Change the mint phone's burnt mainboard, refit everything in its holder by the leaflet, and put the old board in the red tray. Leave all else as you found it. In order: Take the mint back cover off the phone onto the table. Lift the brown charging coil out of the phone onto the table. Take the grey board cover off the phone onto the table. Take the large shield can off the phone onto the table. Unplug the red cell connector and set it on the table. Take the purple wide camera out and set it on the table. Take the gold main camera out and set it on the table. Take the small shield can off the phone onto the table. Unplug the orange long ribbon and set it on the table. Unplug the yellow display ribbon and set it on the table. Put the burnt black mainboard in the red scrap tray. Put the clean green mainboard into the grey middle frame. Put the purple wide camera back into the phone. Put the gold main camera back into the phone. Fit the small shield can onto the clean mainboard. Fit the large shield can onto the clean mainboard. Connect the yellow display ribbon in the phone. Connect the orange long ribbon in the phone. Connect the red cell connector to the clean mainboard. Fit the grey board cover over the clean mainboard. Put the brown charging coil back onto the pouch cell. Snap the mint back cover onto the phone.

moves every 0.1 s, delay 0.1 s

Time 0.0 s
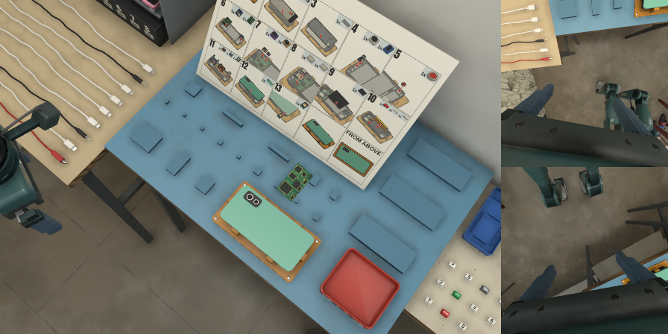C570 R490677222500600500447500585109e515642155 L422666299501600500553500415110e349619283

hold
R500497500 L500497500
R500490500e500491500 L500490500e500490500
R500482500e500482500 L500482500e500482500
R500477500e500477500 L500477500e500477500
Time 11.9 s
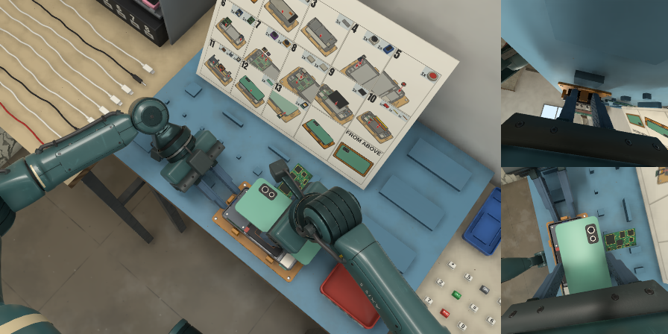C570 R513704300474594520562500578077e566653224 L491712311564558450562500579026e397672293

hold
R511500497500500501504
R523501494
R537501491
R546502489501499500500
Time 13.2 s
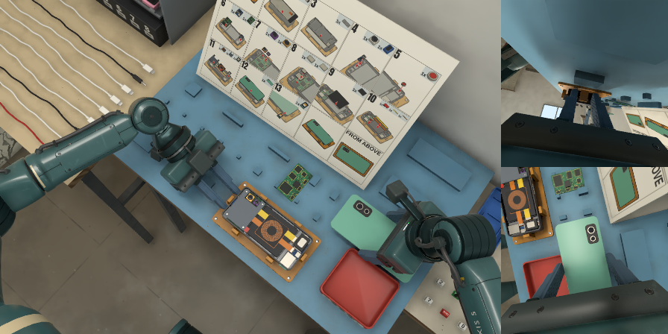C570 R559706294474594521562500579077e581651208 L491712311564558450562500579026e397672293

R519514519501500499500
R509520509
R503518502
R501511501
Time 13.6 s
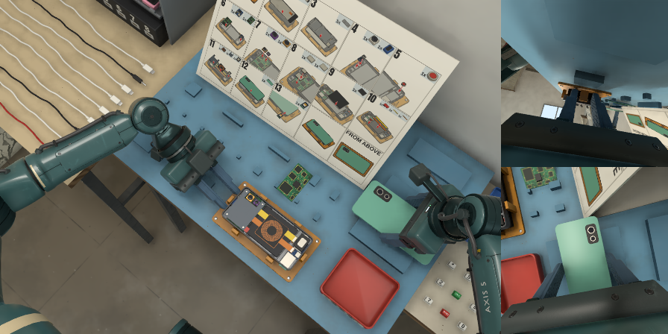C570 R568712302474594521562499579077e575652216 L491712311564558450562500579026e397672293

R500507500
hold
hold
R500502500
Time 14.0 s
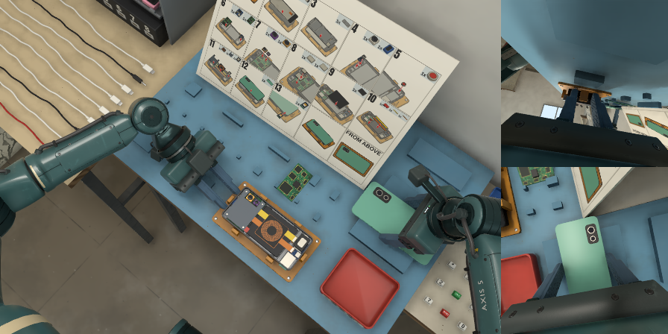C570 R568712302473594521562500579077e575652216 L491712311564558450562500579026e397672293

R500497500501500500500
R500492501
R501489500500500501500
R501493500
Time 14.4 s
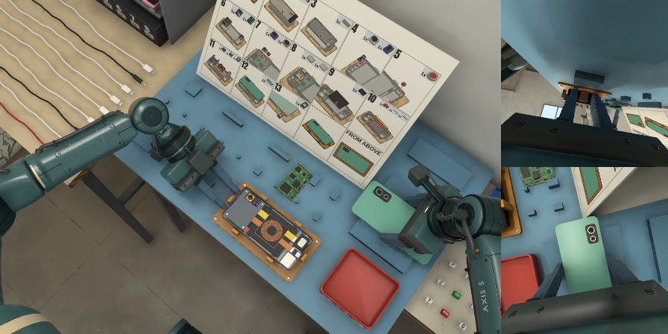C570 R567710302474594521562499579077e576651216 L491712311564558450562500579026e397672293

hold
hold
R501500499
hold
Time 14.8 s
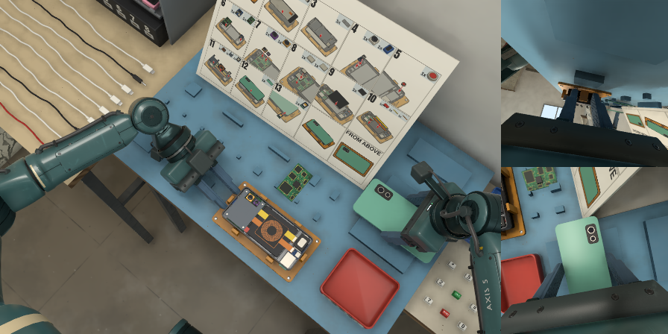C570 R567709302473594521561500579077e576650216 L491712311564558450562500579026e397672293

hold
R503505497500500499500
R505509495
R504509495500501499500
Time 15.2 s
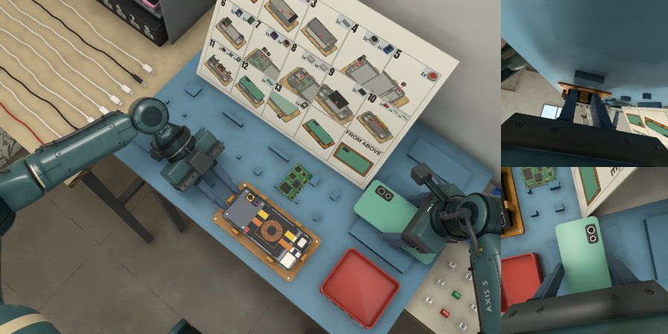C570 R568711301474594521562499579077e576651215 L491712311564558450562500579026e397672293

R502506498
R501505499
R501504500
R501504500
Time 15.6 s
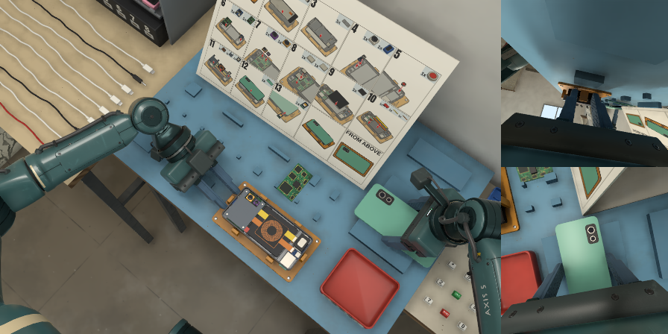C570 R569712301475594521562500578077e576651215 L491712311564558450562500579026e397672293

hold
hold
R501504500501500500514
R501504500501500500513
hold
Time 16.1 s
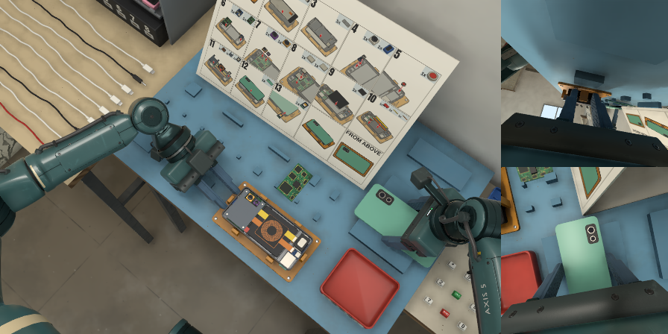C570 R569712301474594521562499578081e576651215 L491712311564558450562500579026e397672293

hold
hold
hold
R499502498 L505500496
R499496498 L498500502
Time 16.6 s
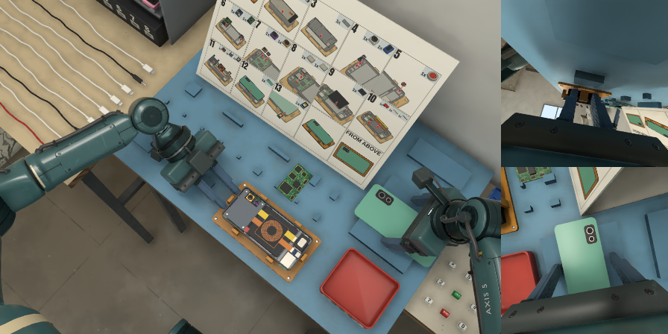C570 R569712301475594521562499578090e576651215 L491712311564558450562500579026e397672293

R499488498502500502500 L494498504501504499500
R499479500504500505500 L494495504504511500500
R491479498506500507473 L497490501505517501524
R476483495507500508500 L500486499506519501500
